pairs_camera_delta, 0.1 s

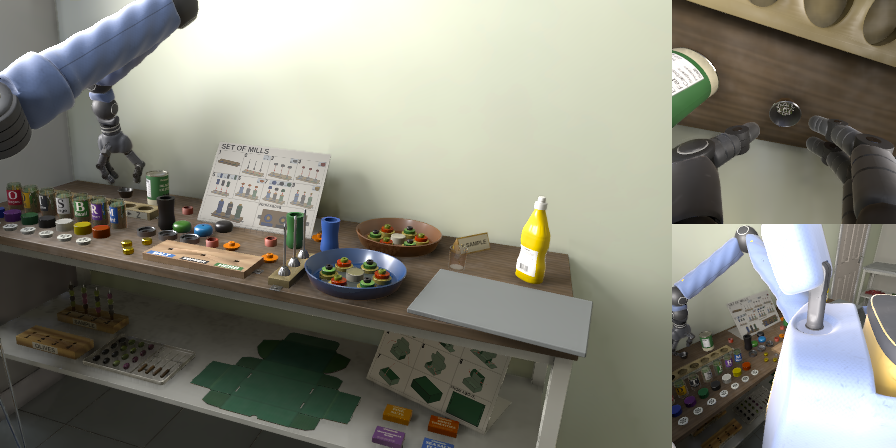R -730 -163 1964, 0 78 62, -99 -9 12, 63, tips 0 -44 176, 15 42 178, -15 42 178. Base. Camera 577, 5 -95 -32

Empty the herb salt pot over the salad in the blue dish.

position x=+0 y=+19 z=+9 rotation rx=-0.2 ry=-0.5 rz=+0.3 grip=+1 thumb thumb_x=+0 thumb_y=+0 thumb_z=+0 index index_x=+0 index_y=+0 index_z=+0 middle middle_x=+0 middle_y=+0 middle_z=+0 | base forward=+0 left=+0 turn_left=+0.0
